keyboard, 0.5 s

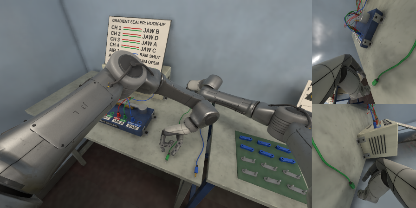R 260 534 731, 32 77 56, -87 0 50, 15, tips 15 29 134, 16 73 135, 7 47 80, -11 43 71. L 53 534 291, -20 84 -51, 93 0 -36, 14, tips 15 -29 134, 16 -72 135, 7 -47 80, -11 -43 71. Base. Head 0 41. Camera 586, 0 66 75, 100 0 0

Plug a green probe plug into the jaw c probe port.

R> d2 f19 q2 x1 L> d1 f18 s1 e2
